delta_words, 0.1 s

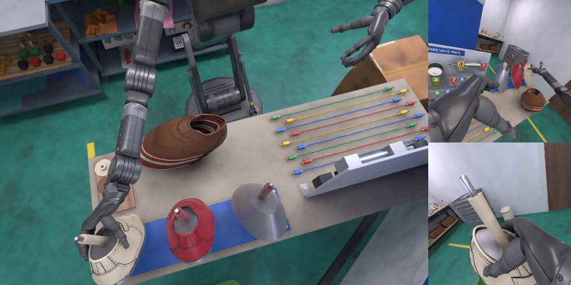R -312 756 1, 23 50 -84, -96 -2 -27, 90, tips 18 -8 124, 22 96 126, 5 99 126, -12 102 121, -28 98 106. L 362 614 568, -84 53 -9, -7 7 100, 96, tips 16 12 123, 21 -102 125, 3 -106 126, -13 -107 122, -27 -102 104. Base. Camera 993, -2 92 38, 100 2 0

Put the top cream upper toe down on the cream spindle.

R right 1 down 3 near 1 tipaway 0 open 6t495487495i498521493m498519494r499518494l500515491 L near 1t500499500i500497499m500500500r500501500l499497498 B500500500
